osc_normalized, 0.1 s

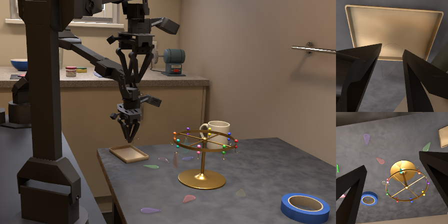R 289 -198 313, 3 2 -100, -3 100 2, 66. L 366 69 64, 7 2 -100, 2 100 2, 27. Camera 11 -1043 436, 39 89 -23, 92 -40 5

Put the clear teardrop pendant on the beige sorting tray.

[0.000, 0.000, 0.000, 0.000, 0.000, 0.000, -1.00, -0.011, 0.005, -0.034, -0.003, 0.039, 0.014, 0.19]
